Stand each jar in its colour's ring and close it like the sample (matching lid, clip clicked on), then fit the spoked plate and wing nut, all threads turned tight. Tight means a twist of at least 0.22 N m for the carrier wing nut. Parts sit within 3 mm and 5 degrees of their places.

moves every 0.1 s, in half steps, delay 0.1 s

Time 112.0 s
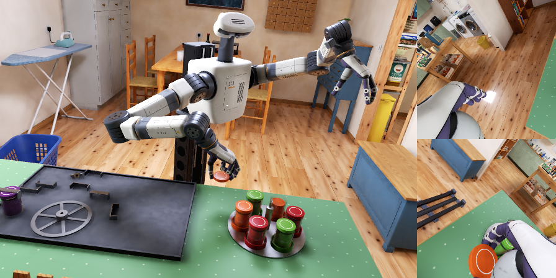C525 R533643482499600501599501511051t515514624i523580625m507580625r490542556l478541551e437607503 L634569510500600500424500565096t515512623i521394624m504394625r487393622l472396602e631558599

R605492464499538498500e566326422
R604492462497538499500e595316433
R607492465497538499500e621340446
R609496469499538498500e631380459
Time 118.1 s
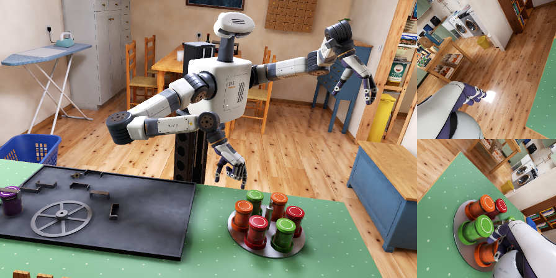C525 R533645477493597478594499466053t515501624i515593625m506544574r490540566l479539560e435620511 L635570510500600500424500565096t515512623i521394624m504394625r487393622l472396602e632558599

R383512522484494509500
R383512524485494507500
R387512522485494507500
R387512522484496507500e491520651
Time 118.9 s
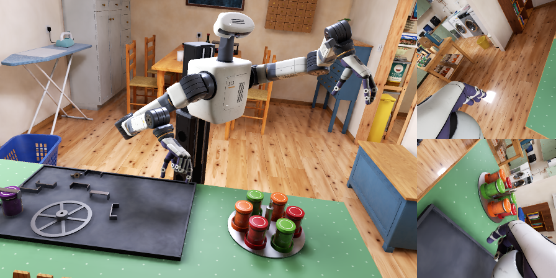C525 R485650485489589457596499473053t515501624i515593625m506544574r490540566l479539560e428641572 L634569510500600500424500565096t515512623i521394624m504394625r487393622l472396602e632558599

R384514521485494507500e541516582
R384514521485494505500
R385512523483494506500
R387512522483494506500
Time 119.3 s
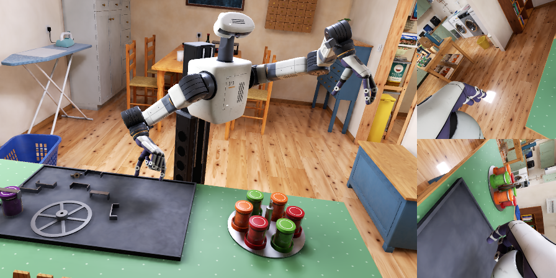C525 R461652489488584447597499477053t515501624i515593625m506544574r490540566l479539560e436645590 L634569510500600500424500565096t515512623i521394624m504394625r487393622l472396602e632558599

R384512521485494505500
R386512520485494505500e509500516
R386512520485494505500e515520493
R387514522485494505500e510520483
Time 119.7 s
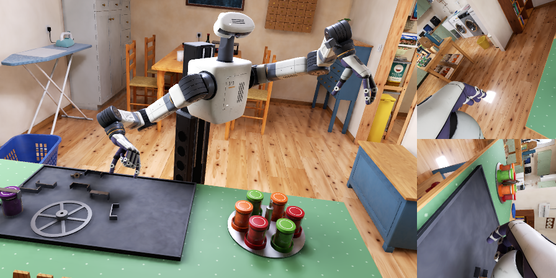C525 R437654493489576436598499482053t515501624i515593625m506544574r490540566l479539560e439643597 L634569510500600500424500565096t515512623i521394624m504394625r487393622l472396602e632558599

R387516522485494505500e496506482
R389518521485494505500
R403520517486496504500
R425528514490498502500
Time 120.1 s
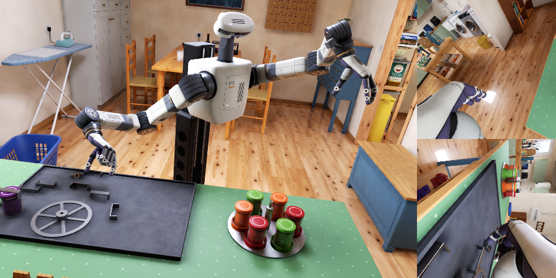C525 R411657497491567427599499487053t515501624i515593625m506544574r490540566l479539560e438645593 L634569510500600500424500565096t515512623i521394624m504394625r487393622l472396602e632558599

R453526508495498502500
R480516504
hold
R500500500
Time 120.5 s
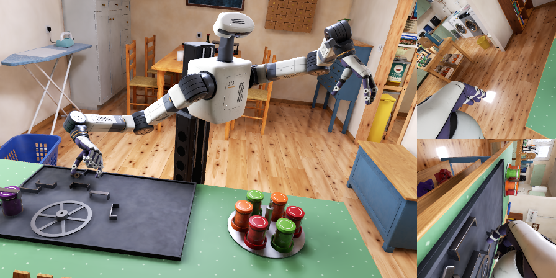C525 R403661499491564424599500488053t515501624i515593625m506544574r490540566l479539560e437644591 L634569510500600500424500565096t515512623i521394624m504394625r487393622l472396602e632558599

hold
R498502496
R496512480
R490526463
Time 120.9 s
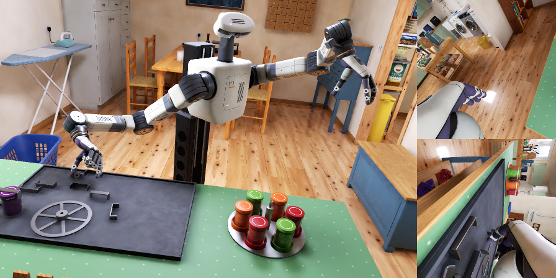C525 R402662498491565424599500488053t515501624i515593625m506544574r490540566l479539560e436645590 L634569510500600500424500565096t515512623i521394624m504394625r487393622l472396602e632558599

R490534454
R493532459
R498520475
hold
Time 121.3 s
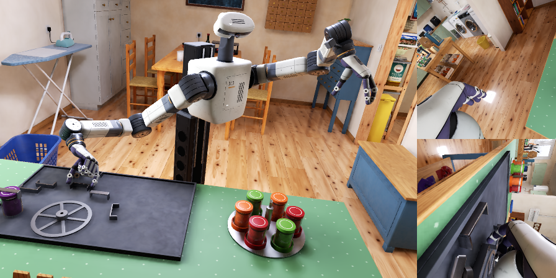C525 R401668491491565424599500488053t515501624i515593625m506544574r490540566l479539560e435646584 L634569510500600500424500565096t515512623i521394624m504394625r487393622l472396602e632558599

hold
Rt500504500i500494500
Rt500512500i500487500
Rt500512500i500487500
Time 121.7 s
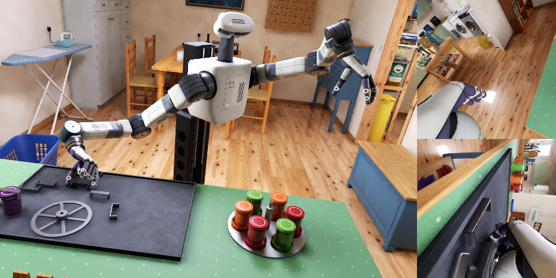C525 R401668489491565424599500488049t515503624i515589625m506544574r490540566l479539560e435646583 L634569510500600500424500565096t515512623i521394624m504394625r487393622l472396602e632558599

Rt500510500i500494500
Rt501507500i501491500m500500499r500500499l500500499
Rt502518499i502480498m500500497r500500497l501500497
Rt502529496i503470495
Rm500500497r500500497l501501497
